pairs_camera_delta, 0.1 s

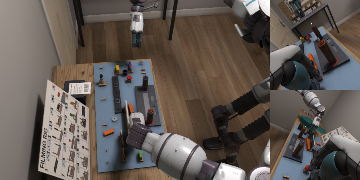R 11 -251 1427, -5 76 65, -16 64 -75, 0, tips 22 52 153, 34 65 154, 9 64 154. L 11 195 1233, -2 54 84, 17 83 -53, 0, tips 21 -51 153, 34 -64 155, 9 -64 154. Base. Camera 1167, 1 -61 -79

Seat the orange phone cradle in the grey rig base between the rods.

R: position x=+0 y=+0 z=+0 thumb thumb_x=+0 thumb_y=+2 thumb_z=-1 index index_x=+0 index_y=-1 index_z=-1 middle middle_x=+0 middle_y=-2 middle_z=-1 | L: position x=+0 y=+5 z=+9 rotation rx=-0.5 ry=-0.1 rz=+0.0 thumb thumb_x=+0 thumb_y=-3 thumb_z=-1 index index_x=+0 index_y=+1 index_z=+0 middle middle_x=+0 middle_y=+1 middle_z=-1 | base forward=+0 left=+0 turn_left=+0.0
